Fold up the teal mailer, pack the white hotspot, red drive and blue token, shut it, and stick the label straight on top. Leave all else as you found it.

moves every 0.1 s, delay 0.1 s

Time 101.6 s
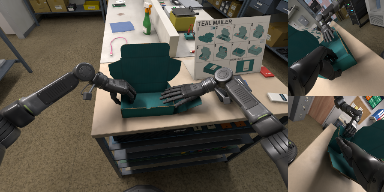C549 R544636353469595500405469490030t556603575i527643598m504653602r483645597l460621587e601598286 L479628351517599502402517490036t515477624i521427625m504426624r488427622l473427609e398587291 E500548

Ri501496505l500498502 L497503501t500495499i499505499m500503500r500501500l500502500
Rt496502498 L496503501t500493499i499506499m500504500r500501500l500503500
Rt495502498i501495506l500497503 L496502501500500501500t500493499i500507499m500504500
Rt498502497 L495502501t500493499m500504499r500502500
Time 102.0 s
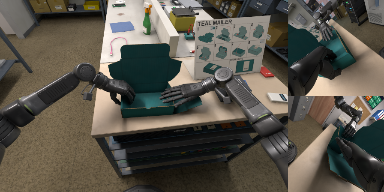C549 R544636353469595500406469490030t555603576i527644597m504653602r483645597l461622587e601598286 L477629351515599502402515490027t515472623i521431625m504430625r488428622l473430609e398587291 E500548

Rt498502497 L496501501t500493499i500508499m500505499l500503500
Rt499502497l498498501 L496501501499501500500t500492498i499508498m500505499r500502500
L496500501t500492498i499509498m500505499r500502500l500503500
Rt499502498i500495505l498498501 L496500501500501500500t500492498i500509498m500505499l500503500
